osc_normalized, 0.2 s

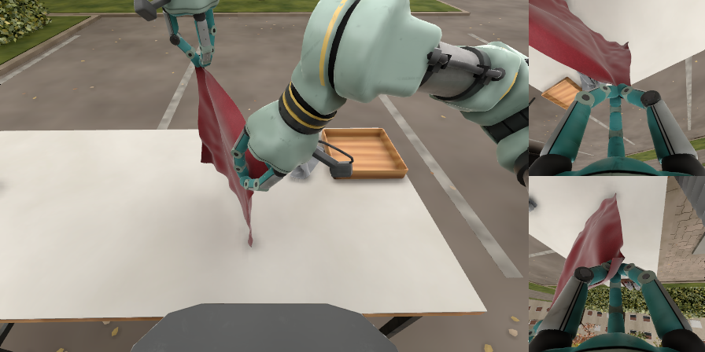R 388 24 1112, 21 43 -88, -70 69 17, 0, tips 0 -7 148, 1 7 148, -8 1 149. L 611 123 1212, 17 0 -99, -1 100 0, 0, tips 0 8 148, 4 -2 145, -6 -6 149. Base. Head 0 45. Camera 108 0 1394, 70 0 -71, 0 -100 0

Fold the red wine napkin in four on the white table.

[-0.032, 0.074, 0.029, -0.037, 0.072, -0.112, 0.88, 0.000, 0.000, 0.000, 0.000, 0.000, 0.000, 0.000, 0.000, 0.000, 0.008, 0.029, -0.027, 0.000, 0.032, -0.001, 0.83, 0.000, 0.000, 0.000, 0.000, 0.000, 0.000, 0.000, 0.000, 0.000, 0.000, 0.000, 0.000, 0.000, 0.000]
